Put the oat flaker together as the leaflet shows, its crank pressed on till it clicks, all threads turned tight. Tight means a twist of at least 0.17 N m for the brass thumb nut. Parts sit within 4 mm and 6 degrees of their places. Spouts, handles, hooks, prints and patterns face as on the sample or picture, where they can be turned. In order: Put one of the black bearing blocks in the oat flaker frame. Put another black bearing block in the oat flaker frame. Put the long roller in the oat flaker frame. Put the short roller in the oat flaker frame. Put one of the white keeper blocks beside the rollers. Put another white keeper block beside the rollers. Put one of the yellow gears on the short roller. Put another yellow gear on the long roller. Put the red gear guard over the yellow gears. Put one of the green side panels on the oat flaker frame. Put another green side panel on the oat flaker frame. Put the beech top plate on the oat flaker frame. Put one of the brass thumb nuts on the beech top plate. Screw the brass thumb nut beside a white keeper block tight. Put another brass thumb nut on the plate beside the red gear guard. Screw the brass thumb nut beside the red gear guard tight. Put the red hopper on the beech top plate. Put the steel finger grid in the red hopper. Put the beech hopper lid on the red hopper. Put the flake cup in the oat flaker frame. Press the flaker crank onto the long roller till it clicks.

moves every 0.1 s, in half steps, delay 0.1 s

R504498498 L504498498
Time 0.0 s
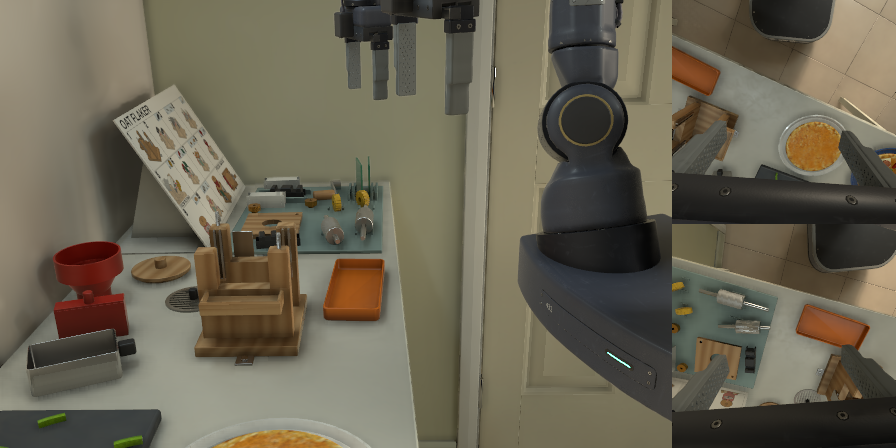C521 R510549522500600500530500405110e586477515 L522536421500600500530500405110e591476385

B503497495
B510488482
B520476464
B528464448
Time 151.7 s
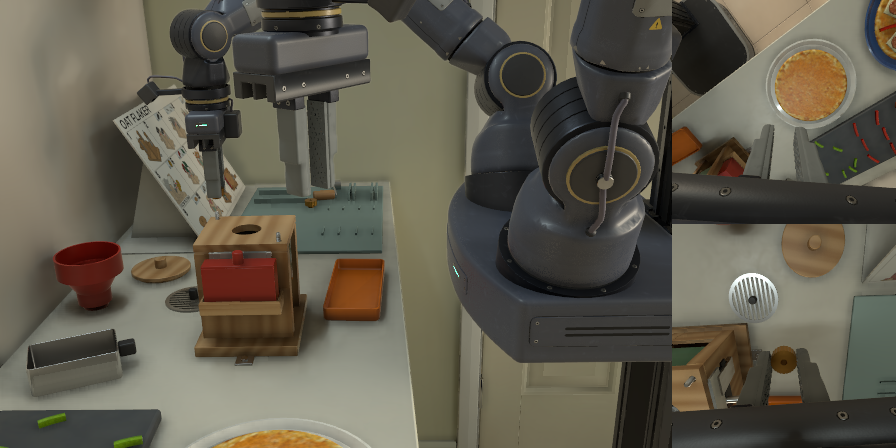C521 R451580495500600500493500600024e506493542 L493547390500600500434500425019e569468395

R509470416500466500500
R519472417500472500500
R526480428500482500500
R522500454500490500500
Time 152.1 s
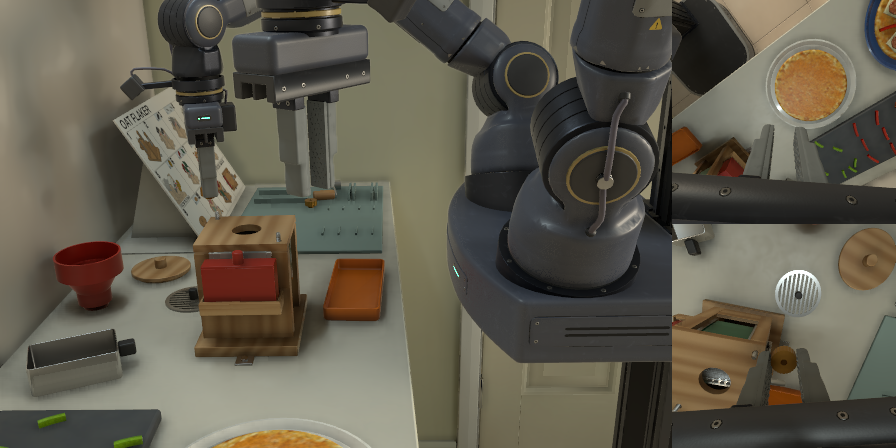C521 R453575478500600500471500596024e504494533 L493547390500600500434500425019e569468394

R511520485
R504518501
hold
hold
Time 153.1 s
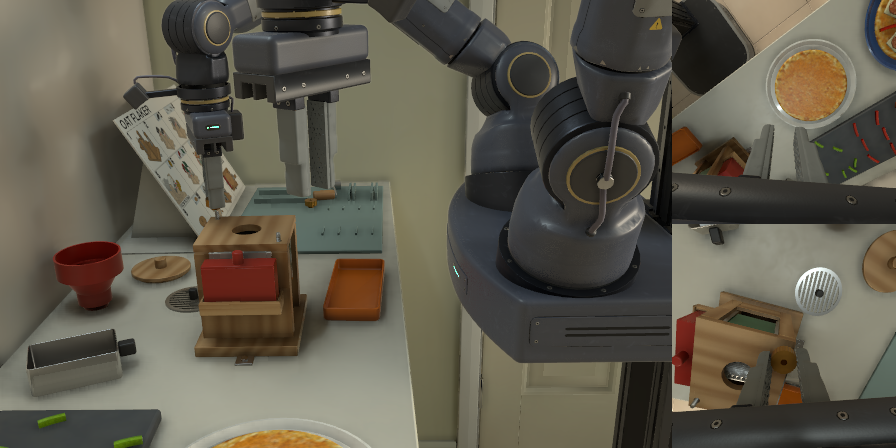C521 R455577474500600500469500595024e503495532 L493547390500600500434500425019e569468395

hold
hold
hold
R502500501
R502504501498500500500
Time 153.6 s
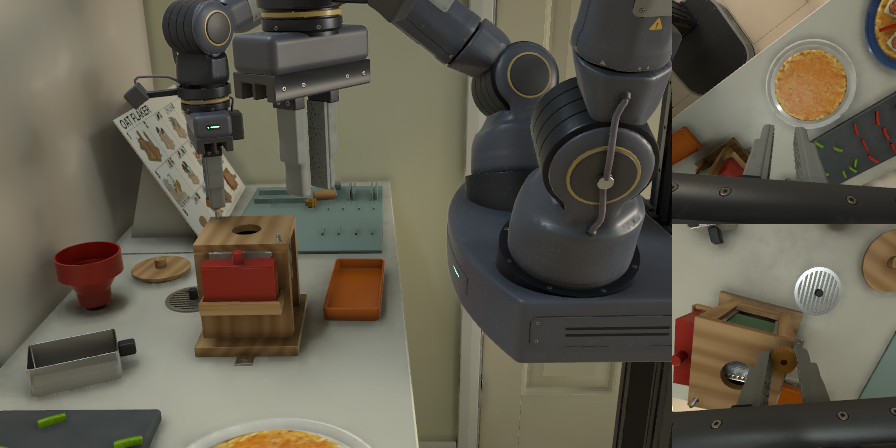C521 R455577474500600500469500595024e503495532 L493547390500600500434500425019e569468395

R503508503
R503510503
R502510501
R502510501
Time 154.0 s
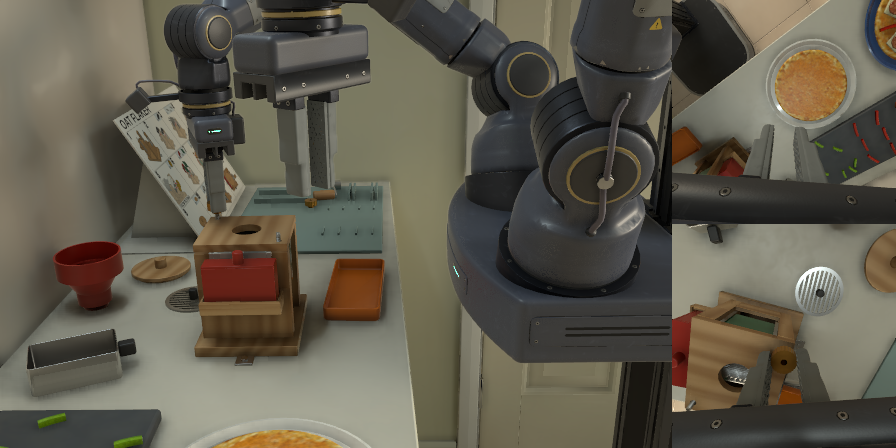C521 R455580475500600500469500595024e502495533 L493547390500600500434500425019e569468395

R502510501
R502508501
hold
R502498501
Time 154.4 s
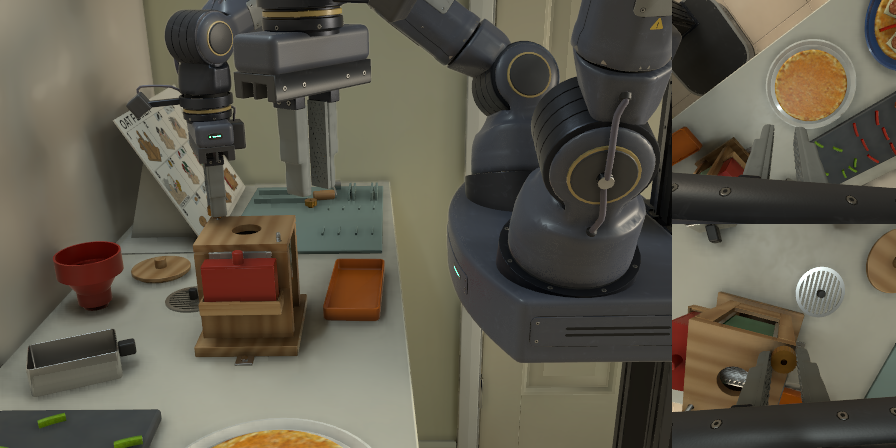C521 R455580474500600500469500595024e502496532 L493547390500600500434500425019e569468395

hold
hold
hold
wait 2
R502498501500524500500
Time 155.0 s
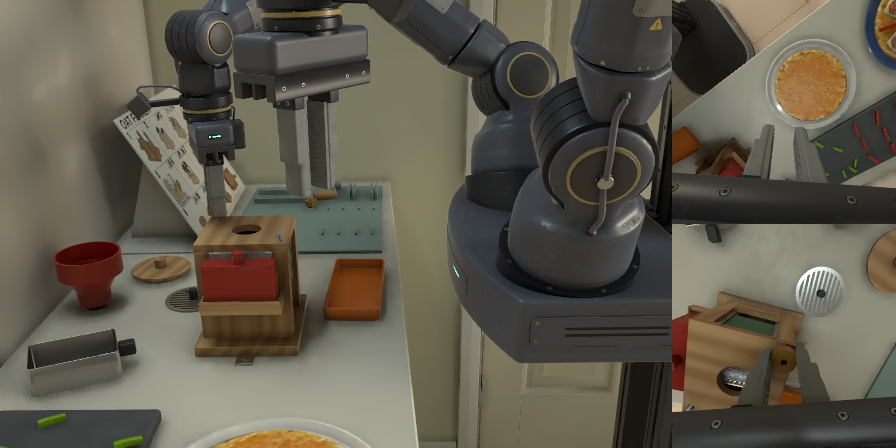C521 R455580474500600500469500595024e502496532 L493547390500600500434500425019e569468395

R502498501500550500500
R502498501500580500500
R502498501500602500500
R502498501500614500500
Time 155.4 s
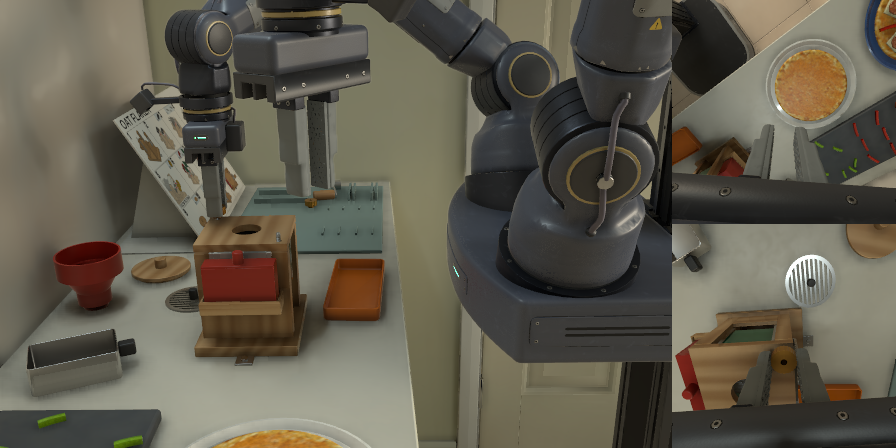C521 R455580474500600500520500598024e504493530 L493547390500600500434500425019e569468394

R503498503500618500500
R503498503500616500500
R503498503500618500500
R503498503500618500500
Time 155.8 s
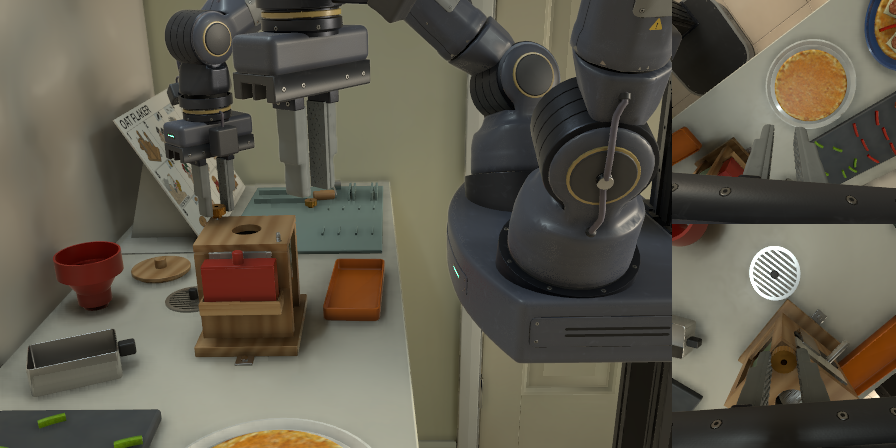C521 R455580474500600500586500551024e507489524 L493547389500600500434500425019e569468394

R503498503500616500500
R503498503500616500500
R503498503500618500500
R503498503500618500500
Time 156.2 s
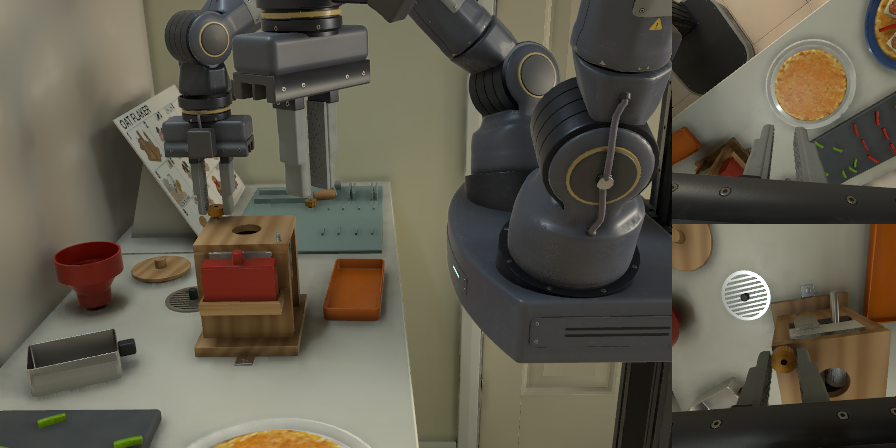C521 R455580474500600500596500471024e510487519 L493547390500600500434500425019e569468394

R503498503500618500500
R505498503500614500500
R505498503500616500500
R505498503500616500500
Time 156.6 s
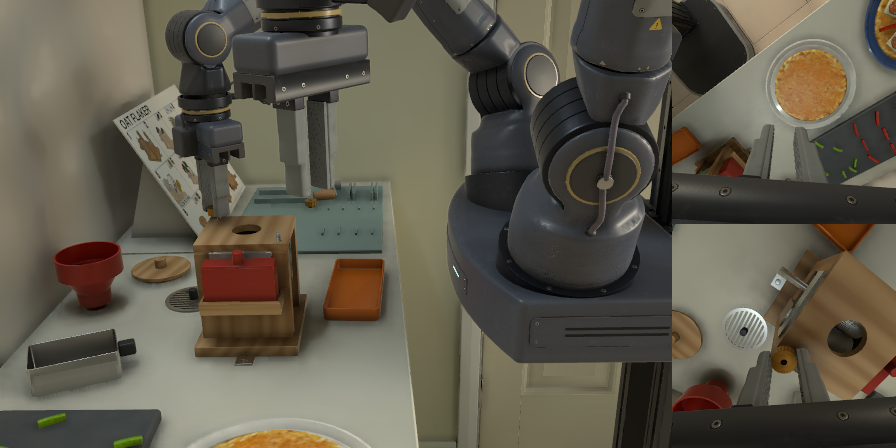C521 R455581474500600500543500410024e513484512 L493547390500600500434500425019e569468394

R505498503500618500500
R505498503500618500500
R505498503500616500500
R505498503500618500500
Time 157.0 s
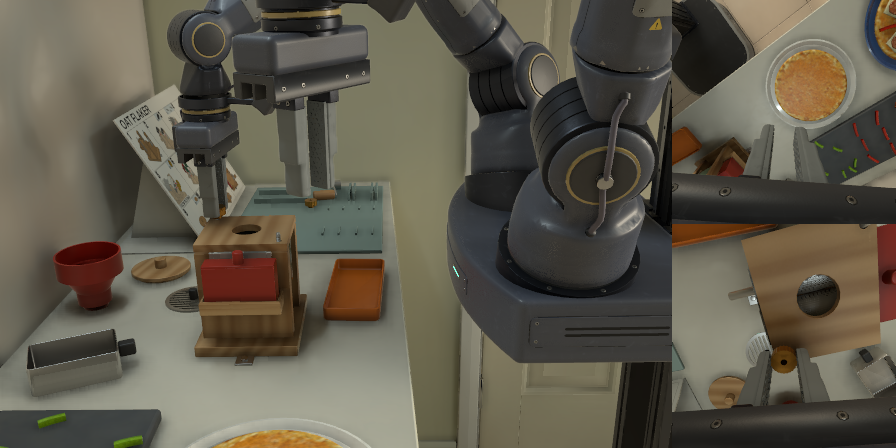C521 R455581474499600500461500408024e517483505 L493547390500600500434500425019e569468394

R505498503498616500500
R504498501498618500500
R504498501498618500500
R504498501500618500500
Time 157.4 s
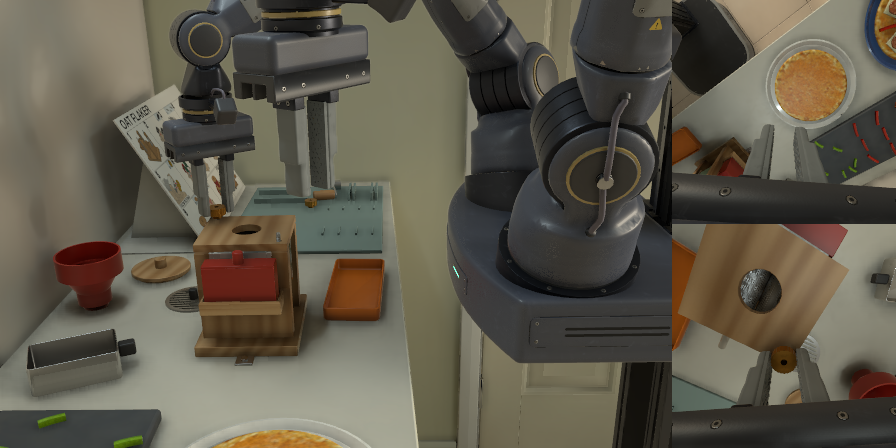C521 R455581475499600500406500466024e520483498 L493547390500600500434500425019e569468394

R504498501500618500500
R504498501498616500500
R504498501498612500500
R502496501500584500500
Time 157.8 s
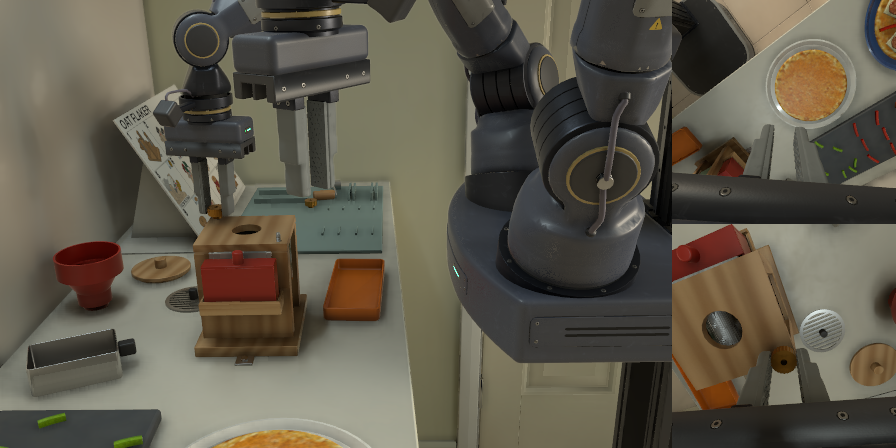C521 R455581475499600500412500547024e523485490 L493547390500600500434500425019e569468394

R502496501500554500500
R502496501500538500500
R502498501500532500510
R502498501498526500509
